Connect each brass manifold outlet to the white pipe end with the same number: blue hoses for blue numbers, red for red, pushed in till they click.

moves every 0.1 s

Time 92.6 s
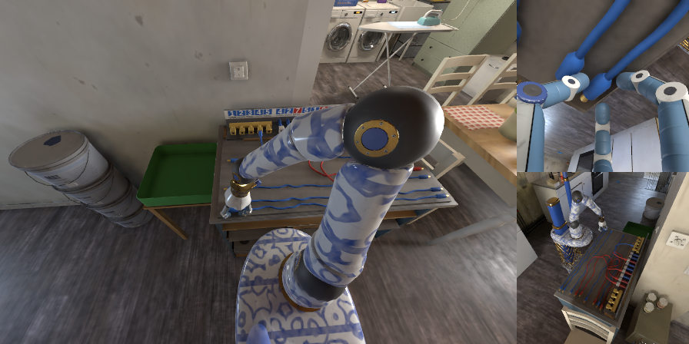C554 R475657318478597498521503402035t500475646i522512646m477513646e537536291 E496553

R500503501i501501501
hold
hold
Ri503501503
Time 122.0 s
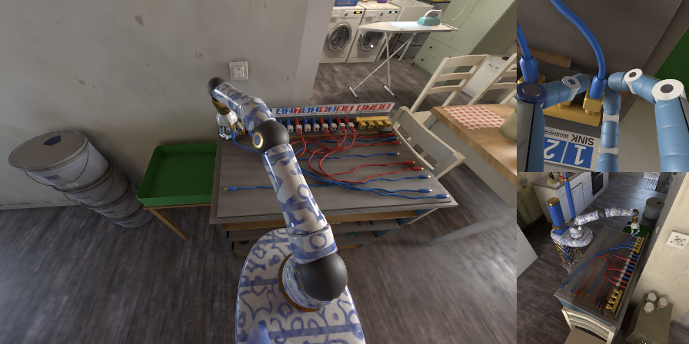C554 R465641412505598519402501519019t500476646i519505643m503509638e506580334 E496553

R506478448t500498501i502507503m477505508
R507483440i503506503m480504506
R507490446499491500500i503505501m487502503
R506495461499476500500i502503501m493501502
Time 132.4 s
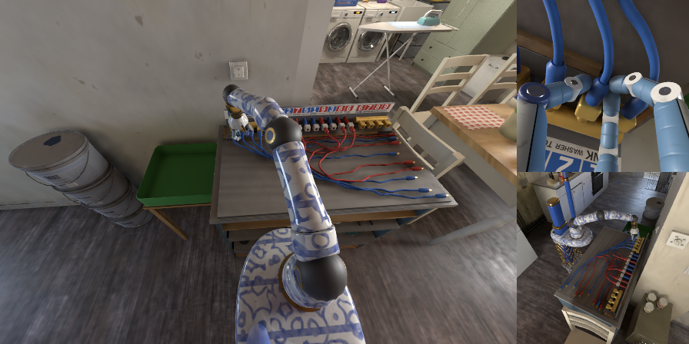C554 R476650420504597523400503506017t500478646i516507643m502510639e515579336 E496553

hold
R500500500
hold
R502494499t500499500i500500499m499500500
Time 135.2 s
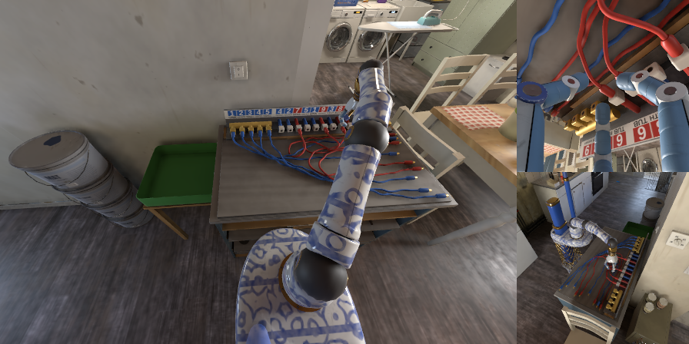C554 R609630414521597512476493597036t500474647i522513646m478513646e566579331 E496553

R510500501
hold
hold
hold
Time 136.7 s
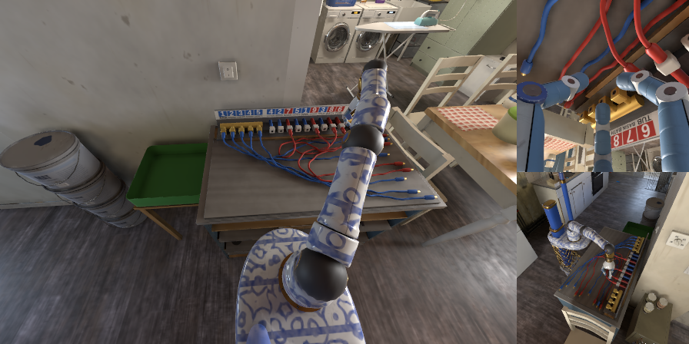C554 R611629414522597512479493597036t500474647i522513646m478513646e565582332 E496553

B500447502
B501444501
B501443501
B501444502
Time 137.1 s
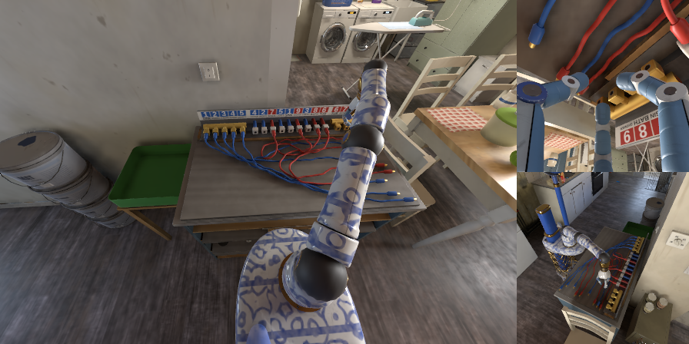C554 R611630414522597512479493597036t500474647i522513646m478513646e564582332 E496553

B500446502
B501450502
B501455501
B501463501
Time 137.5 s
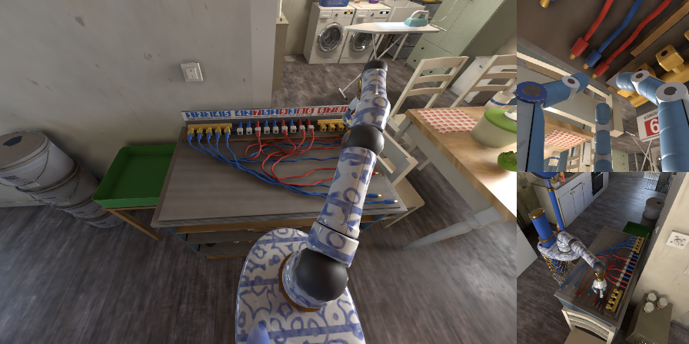C554 R611630414522597512479493597036t500474647i522513646m478513646e565582332 E496553

B500472501
B500481501
B500491501
hold
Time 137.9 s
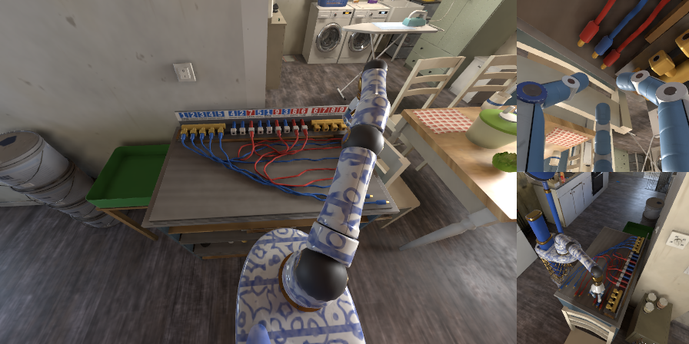C554 R611630414521597512479493597036t500474647i522513646m478513646e566582332 E496553

hold
hold
hold
hold
hold
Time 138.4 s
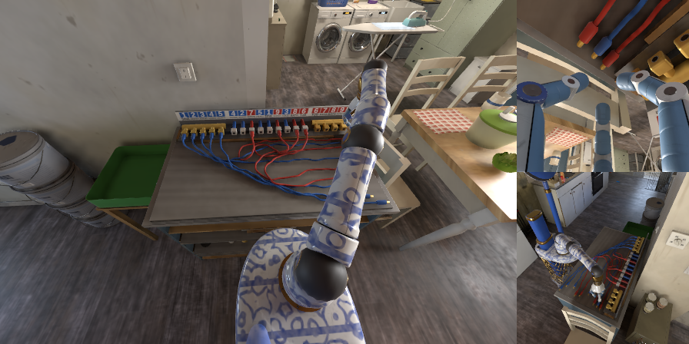C554 R611629414522597512479493597036t500474647i522513646m478513646e567582332 E496553

R502509499
R504519499
R506529498500501500500
R507533498
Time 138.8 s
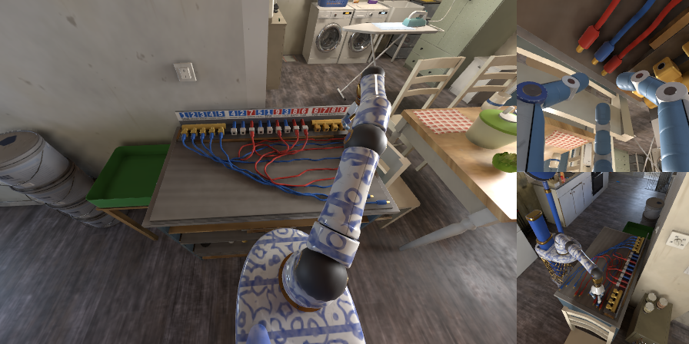C554 R613637414522597512479493598036t500474647i522513646m478513646e568581331 E496553

R506529497500501500500
R504521498
R502511499
hold
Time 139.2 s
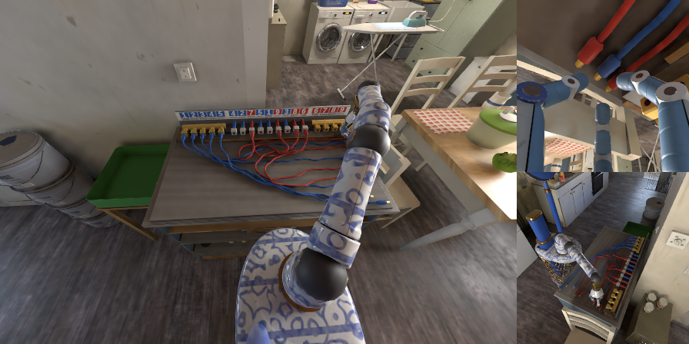C554 R614646413522597512480493598036t500474647i522513646m478513646e569581330 E496553

hold
hold
R512503504
R524507507
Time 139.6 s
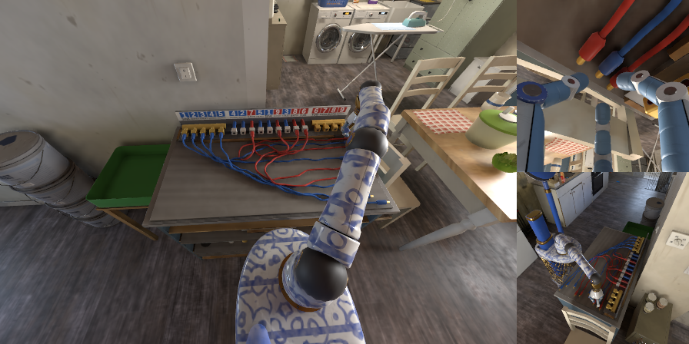C554 R618647414522597512480493598036t500474647i522513646m478513646e570584332 E496553

R525510506e507567520
R513507502e502549514
Re499521506
hold
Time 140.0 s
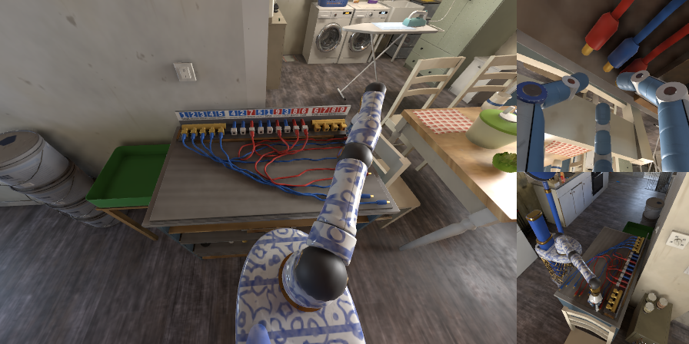C554 R623649415522597512480493598036t500474647i522513646m478513646e572602336 E496553

hold
hold
hold
R499499500e498511503 B500499500
R497499500e496519505 B500497500
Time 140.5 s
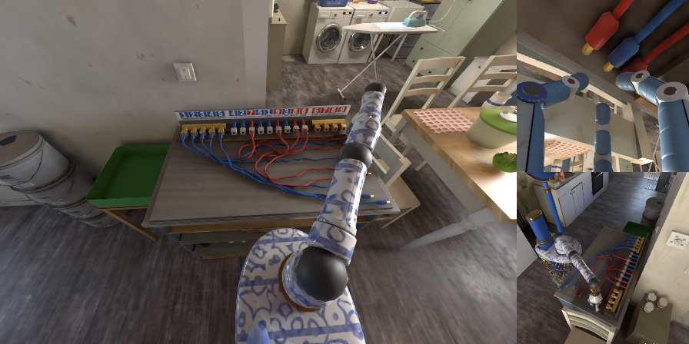C554 R622649415522597512480493598036t500474647i522513646m478513646e572604337 E496553

R495501500 B500495500
R496501500 B500495500
R497500500 B500497500
hold
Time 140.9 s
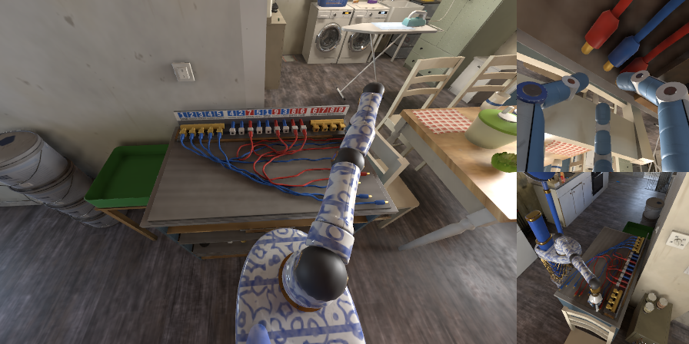C554 R621649415522597512480493598036t500474647i522513646m478513646e570609338 E496553

hold
hold
hold
R506506501e507476495
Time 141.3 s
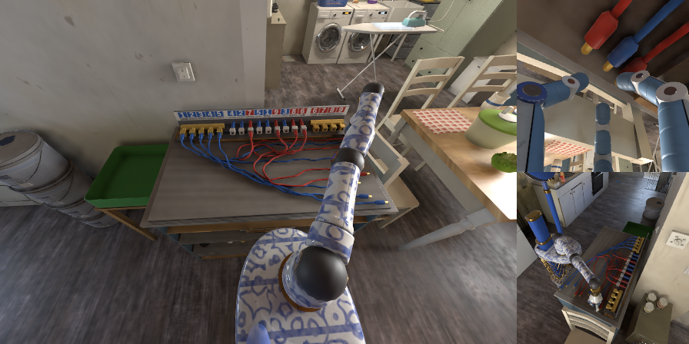C554 R621649415522597512480493598036t500474647i522513646m478513646e570609338 E496553

R508508501500501500500e508472491
R505504499e505486495
hold
hold
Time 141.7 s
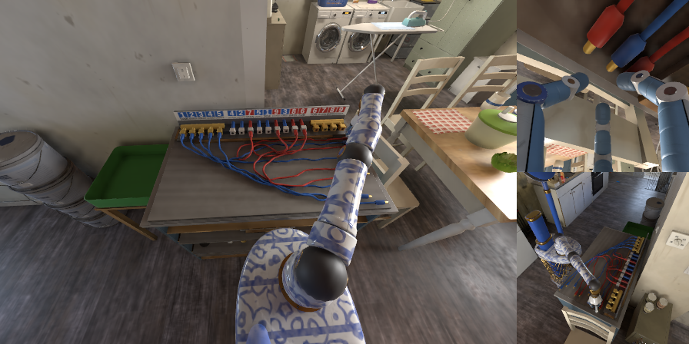C554 R623651415522597512481493598036t500474647i522513646m478513646e572602336 E496553

hold
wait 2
R491498500e499467492
R481495498
R472490494
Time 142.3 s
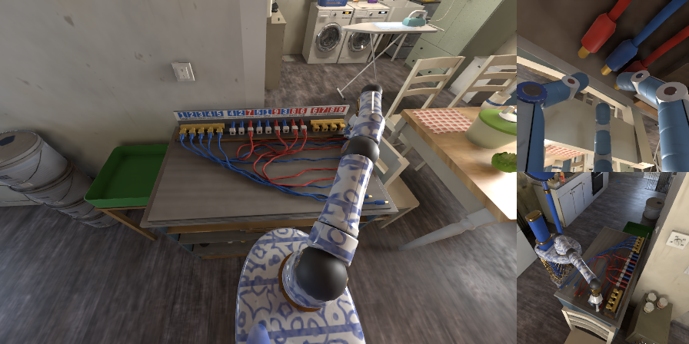C554 R619650415522597511481493598036t500474647i522513646m478513646e571591334 E496553

R465490495
R468491496
R475493497
R487497498
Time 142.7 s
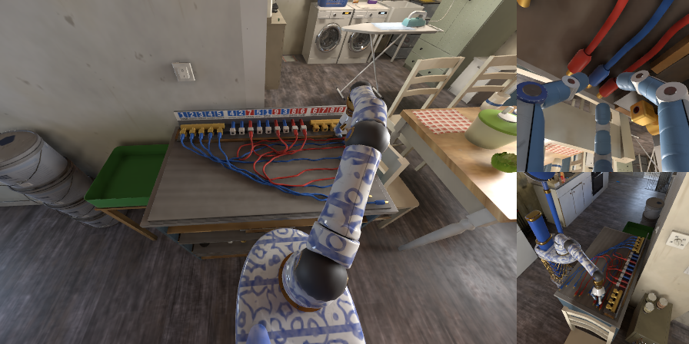C554 R607647413523597512481493598036t500474647i522513646m478513646e566576330 E496553

hold
hold
R500500500
hold
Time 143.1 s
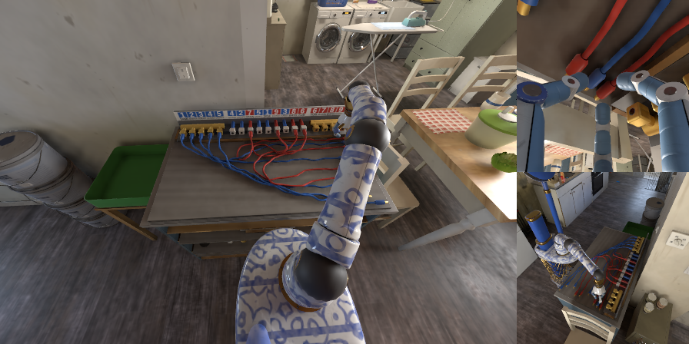C554 R605647413522597511481493598036t500474647i522513646m478513646e566576329 E496553

B500493500
B500481500
B501471500
B501470500
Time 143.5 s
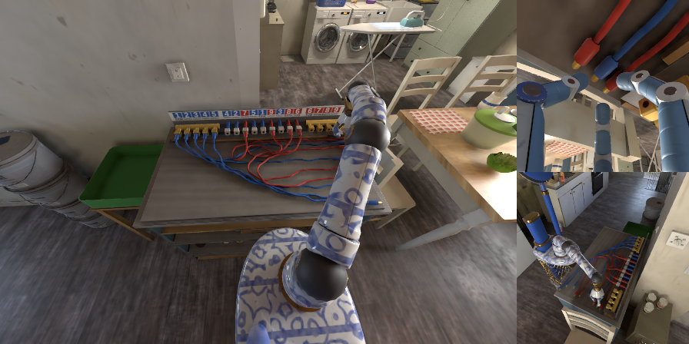C554 R605647413522597511481493598036t500474647i522513646m478513646e563576329 E496553

B501478500
hold
hold
hold
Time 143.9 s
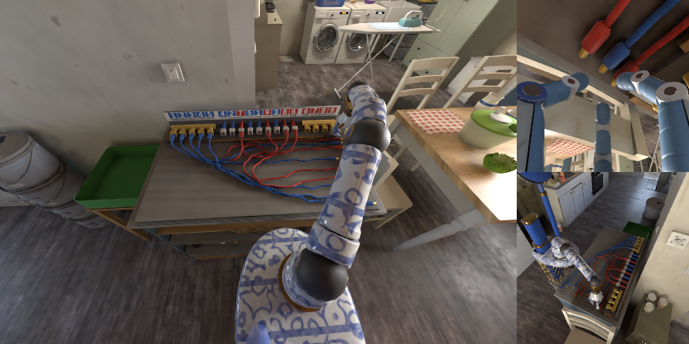C554 R606646413522597511481493598036t500474647i522513646m478513646e566576329 E496553

hold
hold
hold
R511504502
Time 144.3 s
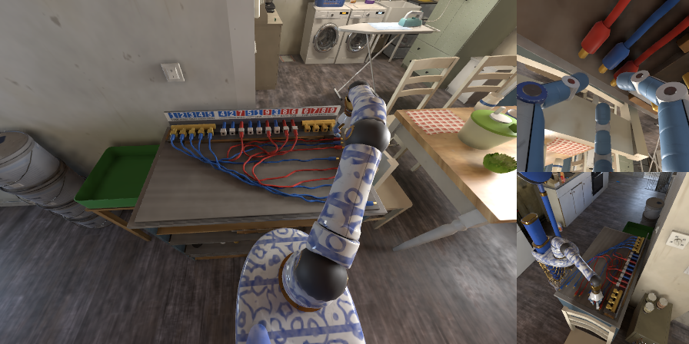C554 R606647413522597512481493598036t500474647i522513646m478513646e566576329 E496553

R522509504
R524518504
R517523503
R504519501
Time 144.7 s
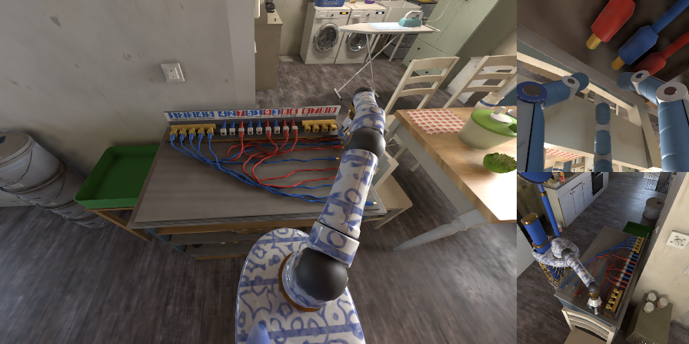C554 R614654415522597511481493598036t500474647i522513646m478513646e569585332 E496553

R492512500
R485504500
R483501500
R484499500
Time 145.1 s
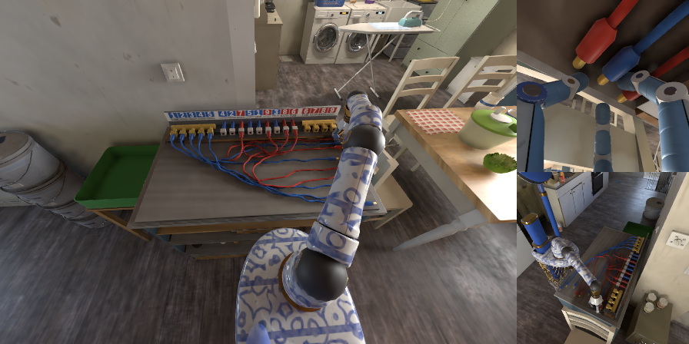C554 R608656415522597511481493598036t500474647i522513646m478513646e567582332 E496553

R483499500
R483500501
R483501500
R487503500
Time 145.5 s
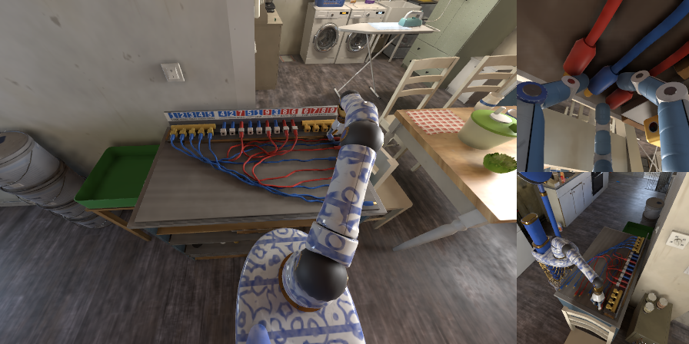C554 R601656415522597511481493598036t500474647i522513646m477513646e564578332 E496553

R490505500
R494505500
hold
Rm504503500
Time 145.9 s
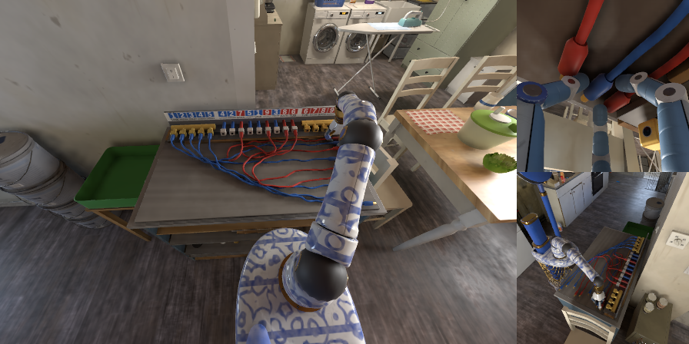C554 R600657415523597512481492598036t500474646i520513646m474511647e563577332 E496553

Rt500499500i503501501m505503500
Ri504501501m506503500
Rt500502500i502499501m504504500
Rt500503499i498498499m507501498
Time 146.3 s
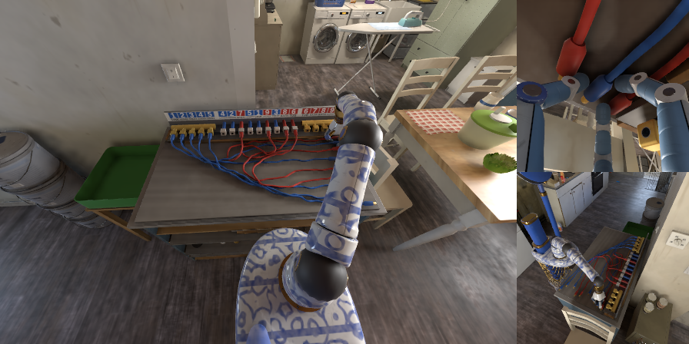C554 R599657415522597512481493598033t500475646i519512645m478514647e563577332 E496553

R500503500t500518492i481488490m522487488
R500503500t500533480i464478471m538477470
Rt500536475i461476461m539476462
R501501500t500534477i468477468m528479472
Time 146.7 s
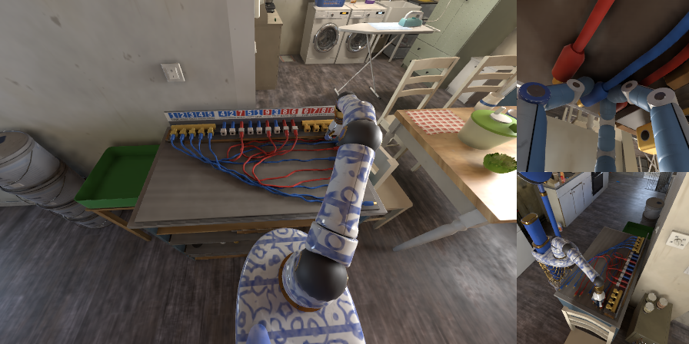C554 R599658415522597511481493598011t500481644i506509640m496509639e563578332 E496553

Rt500529482i476481478m520482481
R501502500t500530481i476480477m521482480
Rt500533478i472478471m525479474
Rt500536473i468476464m528477468
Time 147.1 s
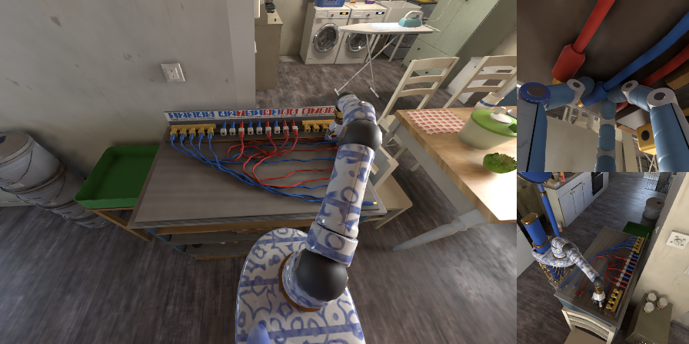C554 R599658415522597511481493598011t500481644i506509640m496509639e563578332 E496553

R501503500t500538471i467475461m529477465
hold
Rt500537472
hold
hold
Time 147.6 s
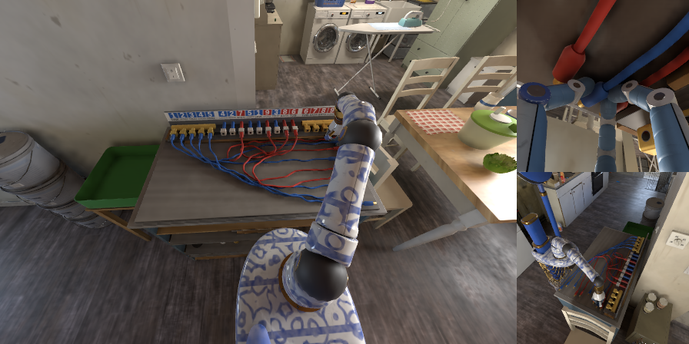C554 R599658415522597511481493598010t500482643i506509640m496509639e563578332 E496553

R501488497
R499473494
R489458488
R476454485500498500500t500534477i470477469m525478472
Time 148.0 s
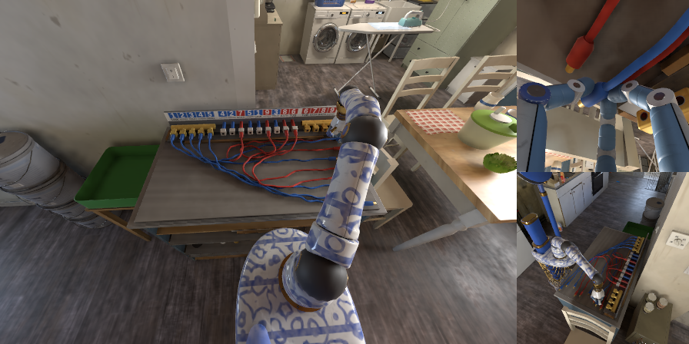C554 R598649412522597512481493598010t500482644i506509640m496509639e562571328 E496553

R461465484499489500500t500529482i475480476m521481479
R449482484498479499500t500533478i471478470m524479474
R440493485498476499500
R436496485498477499500
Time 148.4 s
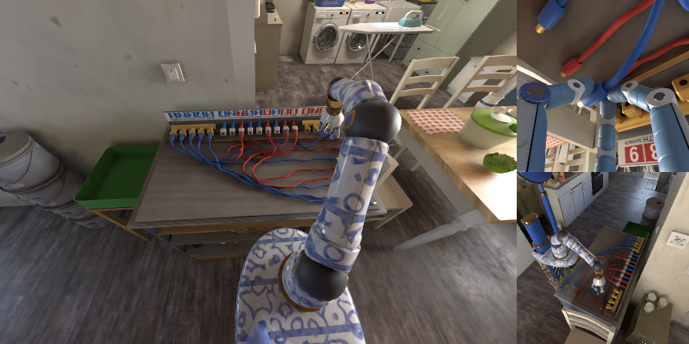C554 R578639406520597516458494591011t500481644i506509640m496509639e554556319 E496553

R436497485498478499500t500536474i468476464m527477468
R435497484498479499500t500537472i467475461m529476465
R435497484498479499500e484485485
R435497484499479499500e485488487
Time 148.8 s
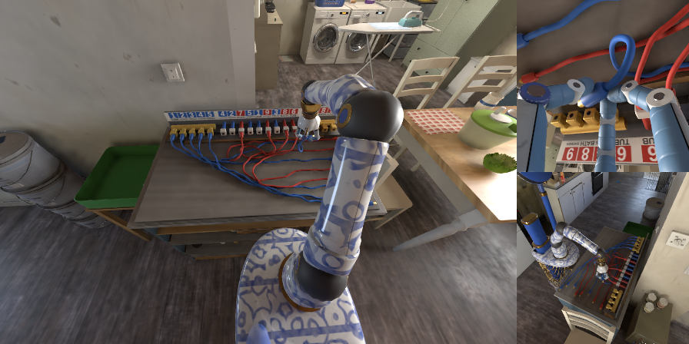C554 R551638400517597519432497573010t500481644i506509640m496509639e545548311 E496553

R437497485499479499500t500534476i470477467m526478471
R436497485499479499500
R436497485499479499500t500530481i474480474m521481478
R435497484499479499500t500527484i476481478m519482482
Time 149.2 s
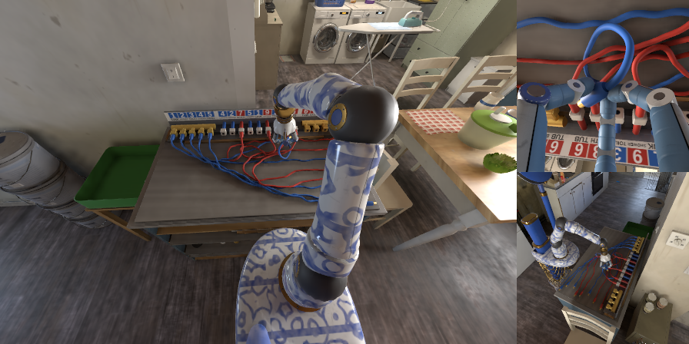C554 R524636393513596523413500550010t500481644i506509640m496509639e538544307 E496553

R436497484499479499500
R436497485500479498500t500528484
R436497485500479498500
R435497484500479499500t500530481i474480474m521481478
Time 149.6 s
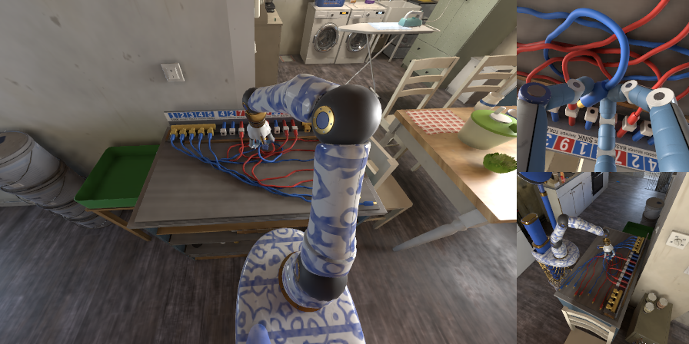C554 R497635387508596526402503521011t500481644i507509641m496509640e531544306 E496553

R436497484500479499500t500533477i471478469m525479473
R437497486500479499500t500537473i468476463m528477467
R438500490500476499500t500538471i466476460m529477464
R442505497501476499500
